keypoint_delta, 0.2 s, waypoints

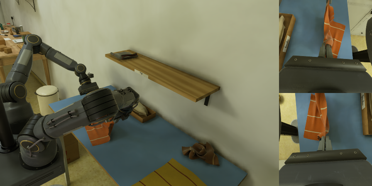R -88 661 895, -32 88 35, 75 1 66, 2. L -235 664 1065, 47 70 -54, -75 -1 -66, 2. Base. Camera 784, 3 48 88, 100 -6 0

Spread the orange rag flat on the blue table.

R541545530498495511491495505 L539542532503500505496500499 B501500500
